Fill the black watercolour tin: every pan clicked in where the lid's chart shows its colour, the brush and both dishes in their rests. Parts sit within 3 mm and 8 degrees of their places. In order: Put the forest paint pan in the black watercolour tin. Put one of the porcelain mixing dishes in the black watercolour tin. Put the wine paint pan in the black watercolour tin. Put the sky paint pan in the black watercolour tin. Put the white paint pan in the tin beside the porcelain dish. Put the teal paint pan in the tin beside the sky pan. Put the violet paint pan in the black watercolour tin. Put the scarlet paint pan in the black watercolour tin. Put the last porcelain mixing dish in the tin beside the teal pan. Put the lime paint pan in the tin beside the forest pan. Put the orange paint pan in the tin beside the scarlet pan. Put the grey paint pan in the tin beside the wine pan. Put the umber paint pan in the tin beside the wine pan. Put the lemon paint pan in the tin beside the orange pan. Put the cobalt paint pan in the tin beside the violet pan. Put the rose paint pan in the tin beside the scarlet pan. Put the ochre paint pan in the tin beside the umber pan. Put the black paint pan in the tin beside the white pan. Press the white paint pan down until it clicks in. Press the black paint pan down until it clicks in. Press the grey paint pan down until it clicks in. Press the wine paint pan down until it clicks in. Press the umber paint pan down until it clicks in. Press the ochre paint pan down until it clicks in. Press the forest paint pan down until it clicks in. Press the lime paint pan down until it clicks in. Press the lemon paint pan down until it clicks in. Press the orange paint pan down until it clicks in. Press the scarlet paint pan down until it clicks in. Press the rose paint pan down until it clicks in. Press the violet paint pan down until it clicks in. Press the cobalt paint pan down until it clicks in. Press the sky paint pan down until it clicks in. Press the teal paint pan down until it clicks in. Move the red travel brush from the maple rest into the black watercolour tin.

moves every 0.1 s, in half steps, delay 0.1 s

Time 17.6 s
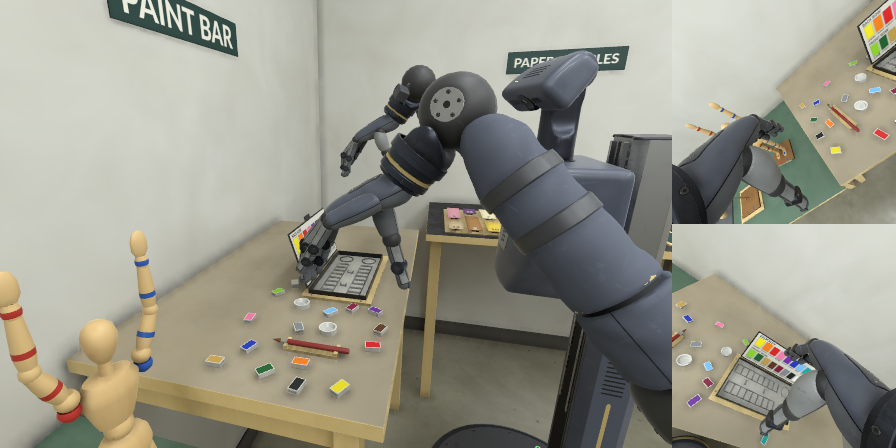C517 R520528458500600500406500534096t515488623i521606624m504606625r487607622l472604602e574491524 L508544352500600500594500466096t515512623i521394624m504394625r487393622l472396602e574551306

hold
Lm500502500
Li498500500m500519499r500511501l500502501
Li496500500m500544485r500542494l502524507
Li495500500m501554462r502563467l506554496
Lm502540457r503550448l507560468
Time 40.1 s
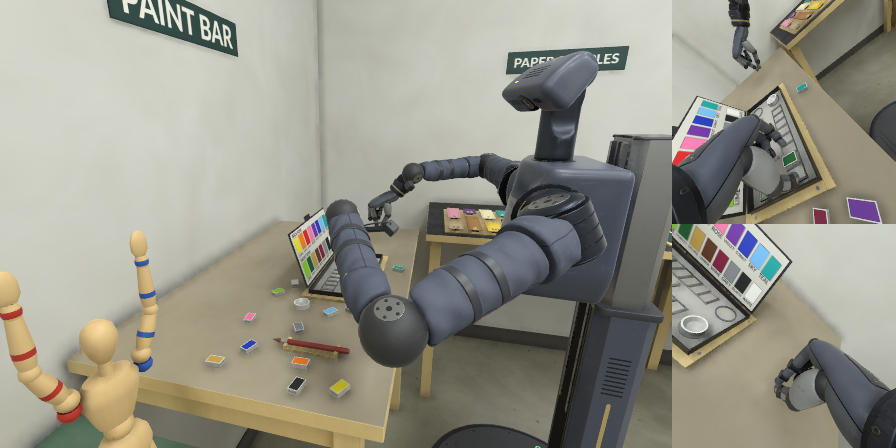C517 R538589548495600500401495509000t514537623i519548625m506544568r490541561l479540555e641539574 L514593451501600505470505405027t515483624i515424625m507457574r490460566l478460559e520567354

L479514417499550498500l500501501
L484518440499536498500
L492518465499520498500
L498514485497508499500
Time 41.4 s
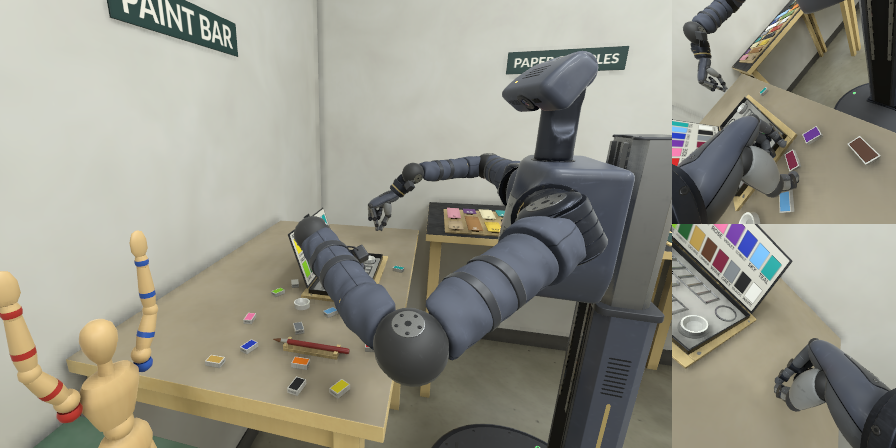C517 R538589548495600500401495509000t514537623i519548625m506544568r490541561l479540555e641539574 L510599434503600504440505421024t515481624i515426626m507457574r490460566l478461560e525567346

L502514499t500496500i500506500
L500508500t500497500i500506500
Lt500497500i500506500
Lt500497500i500506500
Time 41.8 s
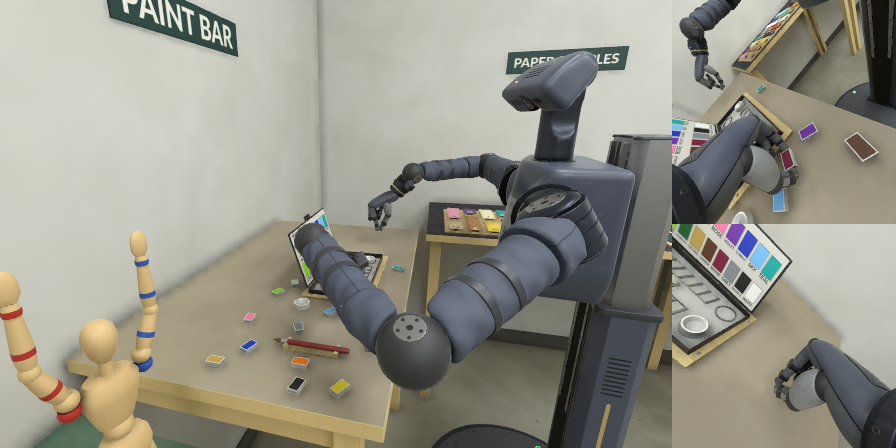C517 R538589548495600500401495509000t514537623i519548625m506544568r490541561l479540555e641539574 L510602434503600504440505420017t515477624i515433626m507457574r490460566l478461560e525568346

Lt500499500i500503499
L500500500t500495499i501506498m500500499r500500499l501499499
Rt500504499 L500496500t500493499i501507498m500500497r500500497l501499497
L500488500t500492498i501507498
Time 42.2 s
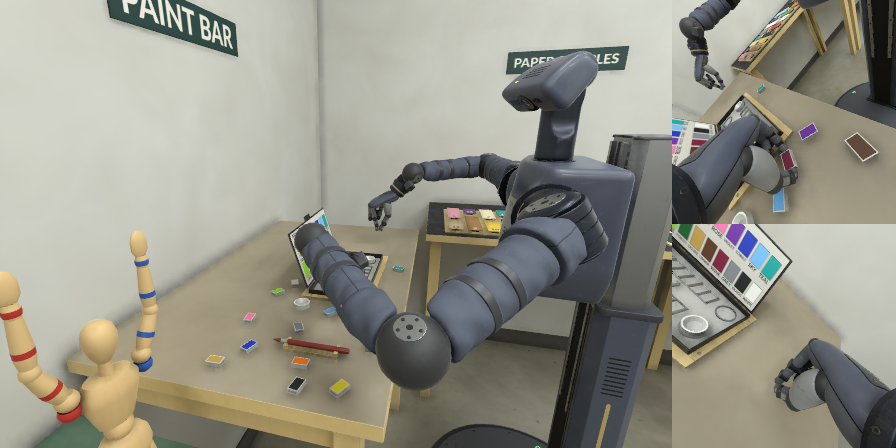C517 R538589548495600500401495509000t514537623i519548625m506544568r490541561l479540555e641539574 L510602434503600504440505420016t515477624i515435625m507457573r490460565l479461559e525568346

Ri499501500 L500472504500494500500m500500497r500500497l500500497
L502462511500486500500m500500497r500500497
Ri500501500 L507466522500472500500m500500497r500500497l500500498e497482495
L508478532500456500500t501493499m500500497r500500497l501499498
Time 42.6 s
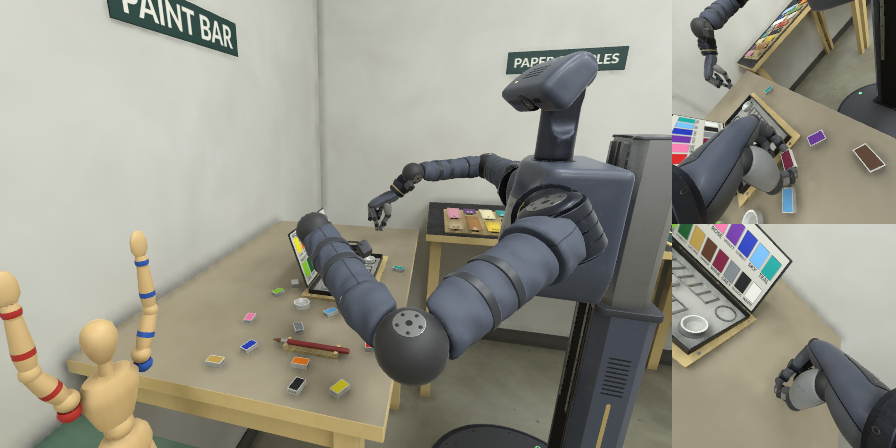C517 R538589548495600500401495509000t514537623i518548625m506544568r490541561l479540555e641539574 L510596436503600504446505416015t515476624i515435625m507456569r490460561l479461555e525567346

L508490542500442500500
L509498549500436500500m500500497r500499498l500499498
L510500550500432500500
L513500551500432500500
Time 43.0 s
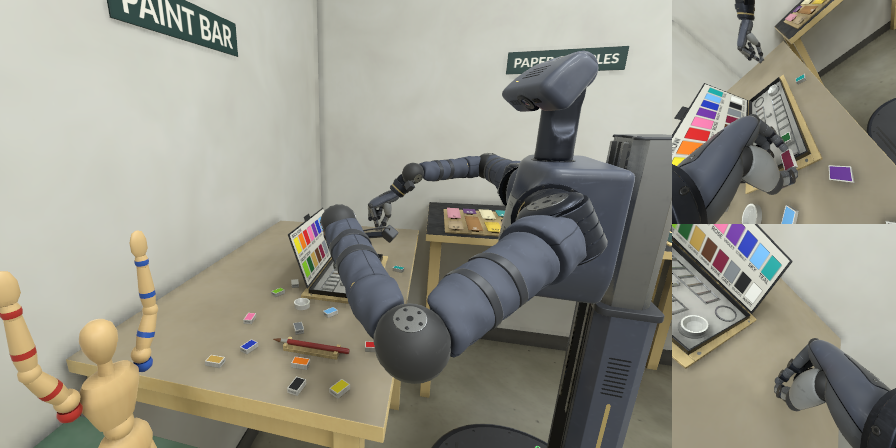C517 R538589548495600500401495509000t514537623i519548625m506544568r490541561l479540555e641539574 L512594445501600504487505401015t515476624i515435625m507456566r490460559l479459553e525565345

L513500551500432500500m500499499r500499499
L511500552501430502500
L509500553501430502500
Ri500502500 L508498551500430500500
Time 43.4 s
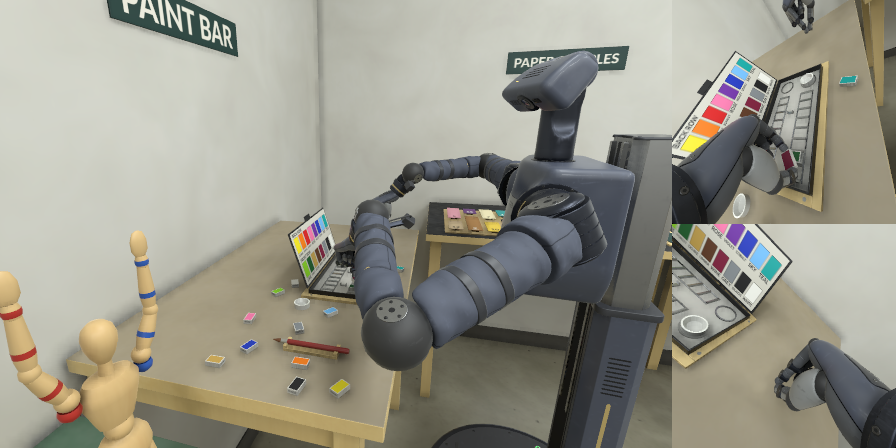C517 R538589548495600500401495509000t514537623i519548625m506544568r490541561l479540555e641539574 L514594457498600504539505408016t515476624i515435625m507455564r490459558l478459552e521567352

Ri500502500 L508498551500430500500
Ri500502500 L511500552501432502500
Ri500502500 L510502550501432502500
Ri500502500 L510506546500436500500
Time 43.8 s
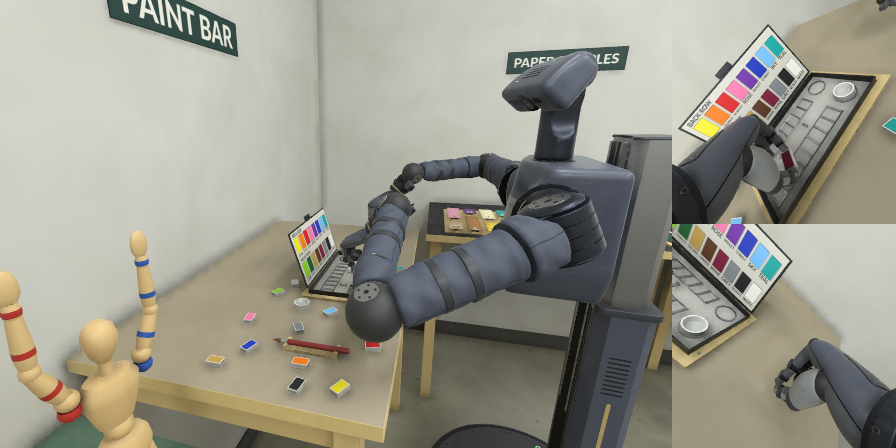C517 R538589548495600500401495509000t514537623i519548625m506544568r490541561l479540555e641539574 L516594468496600504580505440016t515476624i515435625m507455564r490458558l479459552e516571374

Ri500502500 L509510537498448501500e504506594
Ri500502500 L506514529498462501500e502492567
Ri500502500 L502512515500478500500e498486534
L500510504500490500500e496486512
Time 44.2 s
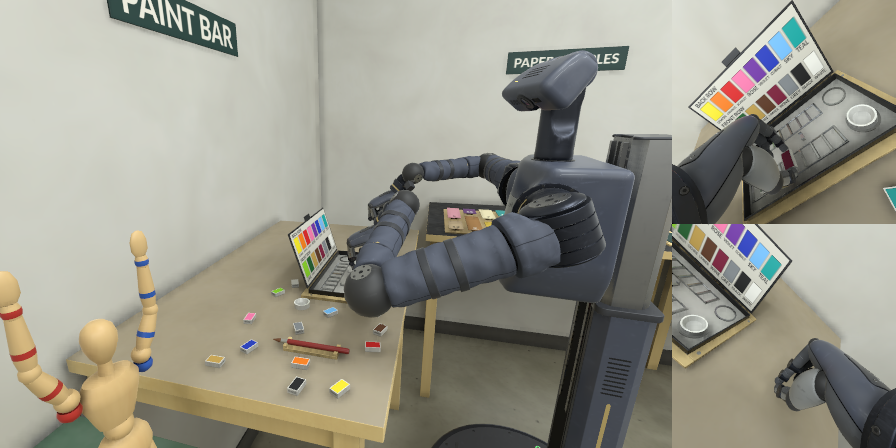C517 R538589548495600500401495509000t514537623i519548625m506544568r490541561l479540555e641539574 L518596476495600502596506471016t515476624i515435625m507455564r490458558l479459552e516572394

L500506500e496486500
Le494484499
hold
hold
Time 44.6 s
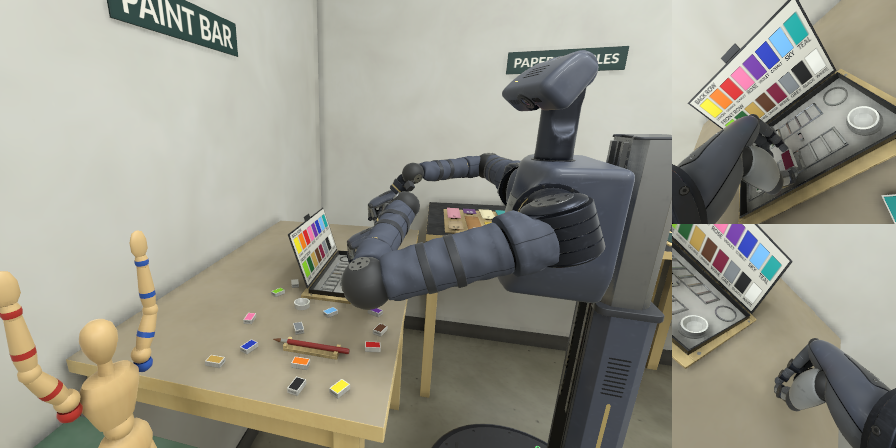C517 R538589548495600500401495509000t514537623i519548625m506544568r490541561l479540555e641539574 L518597476495600502596506474016t515476624i515435625m507455564r490458558l479459552e515569395

hold
L498508501500502500500
L498518501500504500500
L500520500
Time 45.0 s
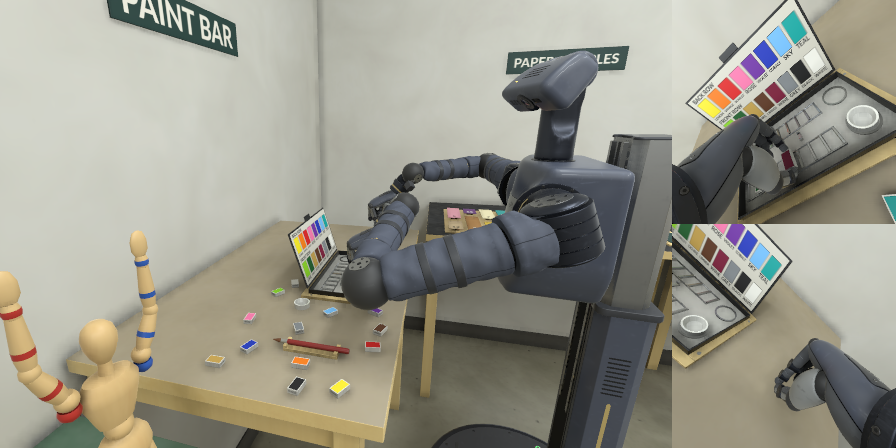C517 R538589548495600500401495509000t514537623i519548625m506544568r490541561l479540555e641539574 L518598476495600501596506473016t515476624i515435625m507455564r490458558l479459552e515569395

L500516500
L500508500
hold
hold
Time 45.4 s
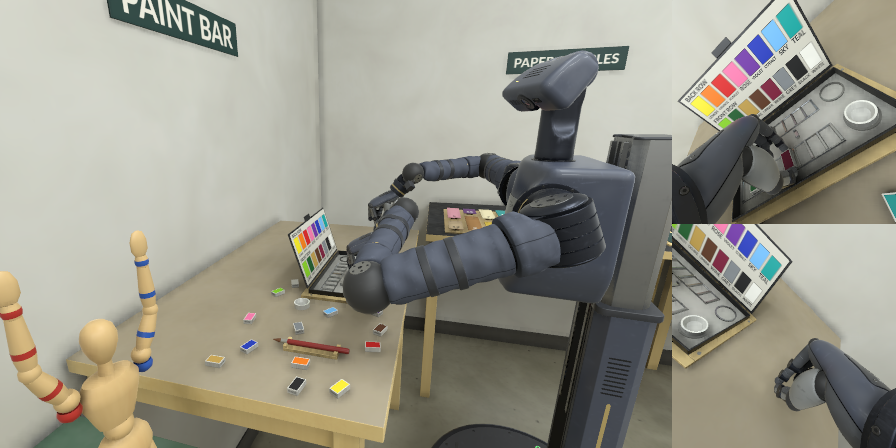C517 R538589548495600500401495509000t514537623i519548625m506544568r490541561l479540555e641539574 L518601476495600502596506472016t515476624i515435625m507455564r490458558l479459552e515571394

Lt501494499i501505499r500499500
Ri500502500 L500500500t500498500i500502500r500499500
Lt500501500i500499500r500501500
L500498500t500502500i500498500r500501500
L498488497t500503500i500497500
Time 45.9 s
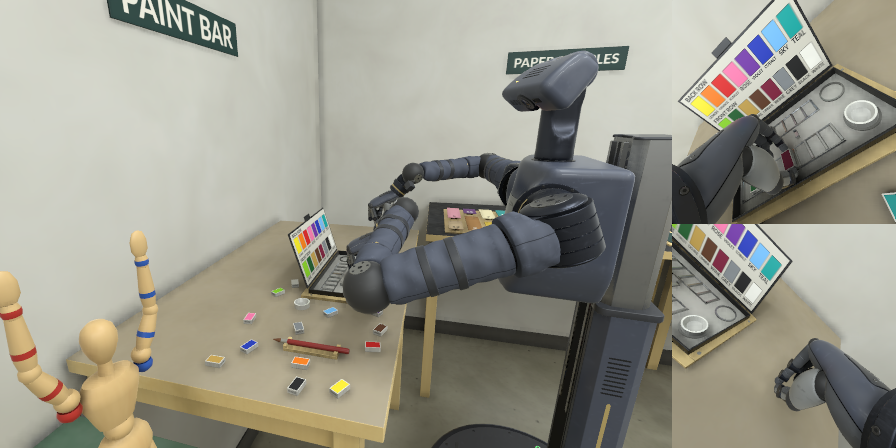C517 R538589548495600500401495509000t514537623i519548625m506544568r490541561l479540555e641539574 L518601476495600501596505472017t515477624i515434625m507455564r490459558l478459552e515571394

L496474490500496500500t500504500i500496500
L489468474500484500500t500505500i500492500m500501504r500500503l500501502e488464491
L481470455500472500500t500503500m499501507r500501504e479440478
L467480428500460500500m499501507l500501505e481436462
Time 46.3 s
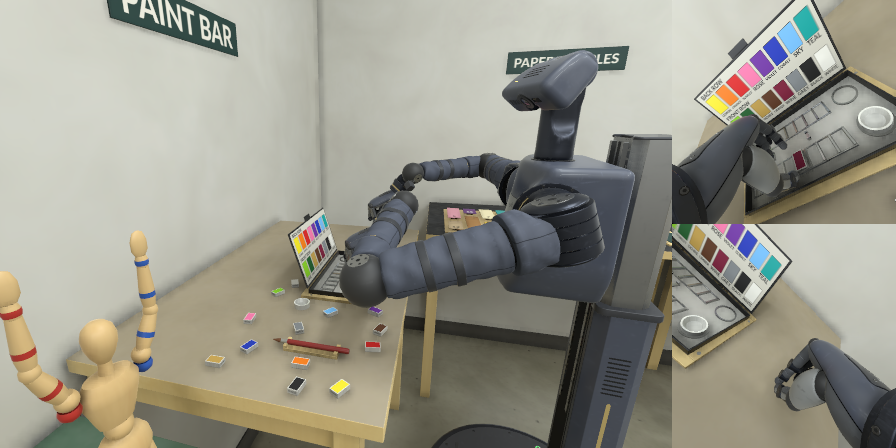C517 R538589548495600500401495509000t514537623i519548625m506544568r490541561l479540555e641539574 L516595472495600501598506480025t515482624i515427625m507456567r491459559l478460554e514567393

L457492409500448500500m500500505e484440444
L454498399499442498500m500500503r500500502l501501504e489436441
Rt500503499 L455500396499440498500l500500502e495432442
L456502398500440500500r500500502l500500502e500434443
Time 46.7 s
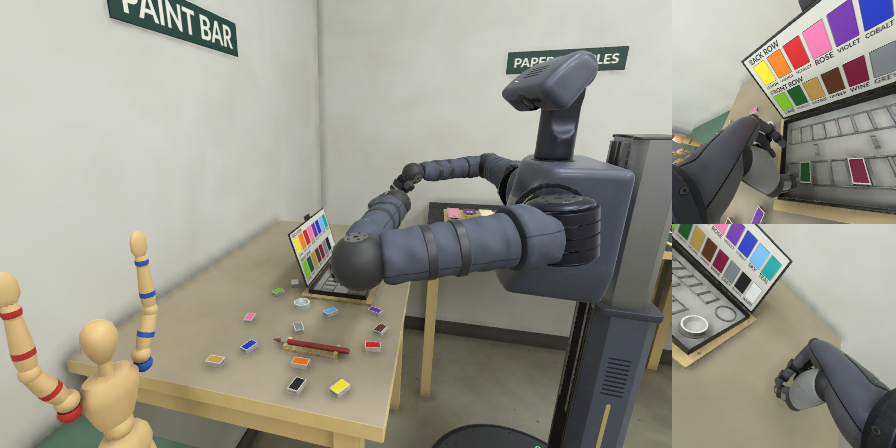C517 R538589548495600500401495509000t514537623i519548625m506544568r490541561l479540555e641539574 L507594452495600499598505520027t515482624i515425625m506457573r491460563l479461558e511553382

L457506404498442501500m500500501r499500502l500500501e502440447
L464512423497452499500e505452459
L475516445499466498500r500500502e505464471
Re498494501 L485516469500482500500e506476487
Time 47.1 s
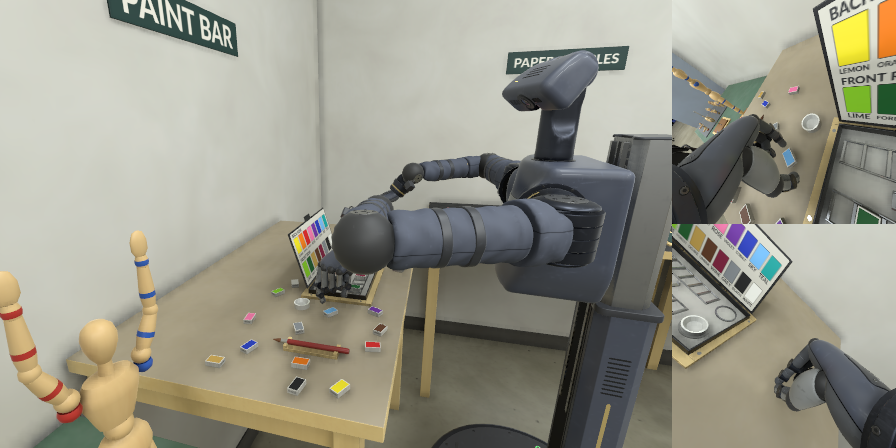C517 R538589548495600500401495509000t514537623i519548625m506544568r490541561l479540555e641539574 L498596433496600497583505556027t515482624i515425625m506457574r490460565l478461560e511540370

L494512487500492500500r500500501e501484494
Le500484504
L500502500
hold
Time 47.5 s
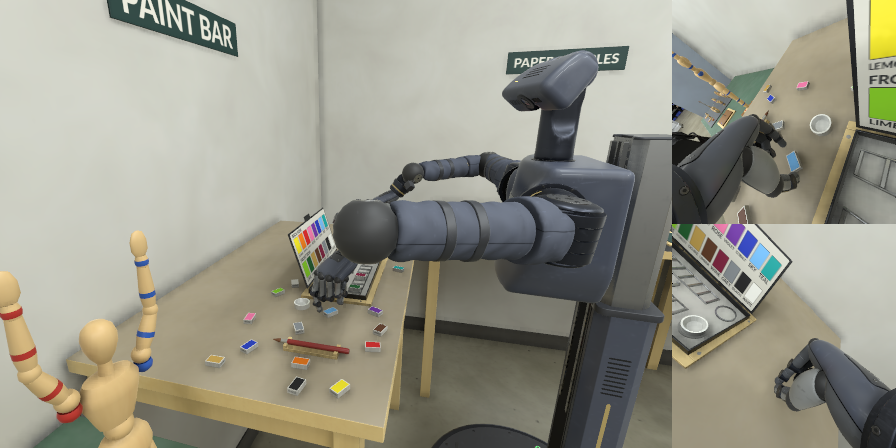C517 R538589548495600500401495509000t514537623i519548625m506544568r490541561l479540555e641538574 L497598430496600497579505561027t515482624i515425625m506457574r490460566l478461560e512536368

hold
hold
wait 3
L499508498t500495500i500505500e500492504
L499518498500502500500e500488504
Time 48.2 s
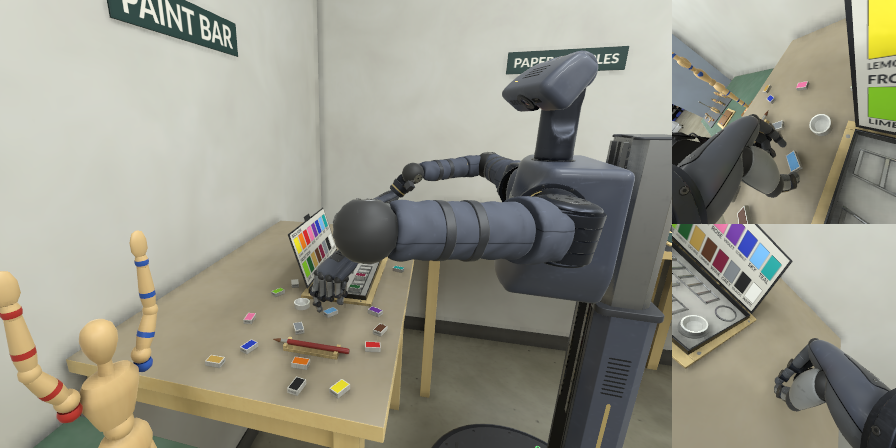C517 R538589548495600500401495509000t514537623i519548625m506544568r490541561l479540555e641538574 L497598430496600497579505561027t515482624i515425625m506457574r490460566l478461560e512535369

L499518498t500495500i500505500e500492504
L500514500t500496500i500505500e500494507
Lt500496500i500505500
Lt500496500i500505500
